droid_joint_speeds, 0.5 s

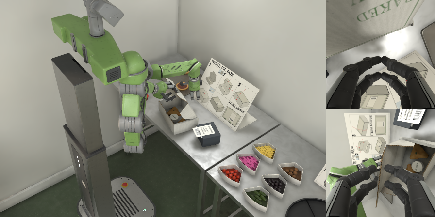R joints -49 -33 30 126 111 98 10, 430 -43 287, 83 0 -56, -56 0 -83, 14, tips 18 -15 146, 18 15 147, -18 15 146, -18 -15 146. L joints -18 42 7 40 147 101 42, 651 17 107, 10 0 -99, 57 82 6, 0, tips 18 7 146, 18 -6 146, -18 -5 146, -18 8 146. Torso joints 796. Base. Camera -545 -1322 1562, 44 62 -66, 81 -58 0

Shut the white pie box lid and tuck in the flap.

[0.06, -0.01, -0.01, 0.02, 0.07, -0.05, -0.01, 0.89, 0.000, 0.000, 0.000, 0.000, 0.000, 0.000, 0.000, 0.000, 0.000, 0.000, 0.000, 0.000, -0.02, 0.07, -0.05, -0.07, 0.01, -0.05, 0.04, 1.00, 0.000, 0.000, 0.000, 0.000, 0.000, 0.000, 0.000, 0.000, 0.000, 0.000, 0.000, 0.000, 0.000, -0.014, 0.181, -0.393]
